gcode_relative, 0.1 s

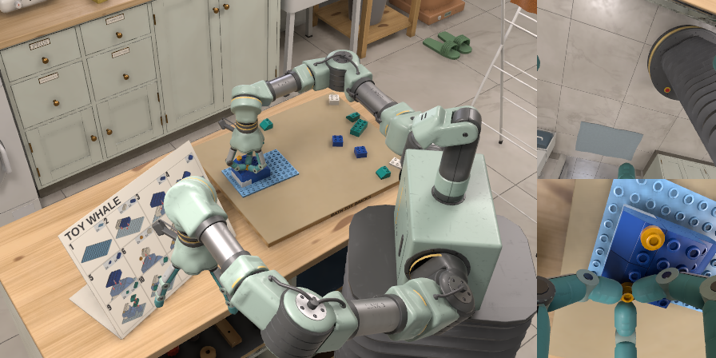R 492 -386 967, 0 0 -100, -89 -46 0, 10, tips 0 -13 132, 12 7 132, -11 6 132. L 507 220 1199, 0 0 -100, 0 -100 0, 142, tips 0 82 147, 71 -41 147, -71 -41 147. Base. Camera 300 1015 2253, 7 -73 -68, -99 -10 1

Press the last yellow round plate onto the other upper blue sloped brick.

T1 G91 G1 X0.1 Y-0.1 Z1.9 A0.0 B0.0 C0.0 S10.7
T1 M100 (thumb) 0.0 -2.0 1.0
T1 M100 (index) 2.0 1.0 1.0
T1 M100 (middle) -2.0 0.0 1.0
T2 G91 G1 X-0.1 Y-0.4 Z0.1
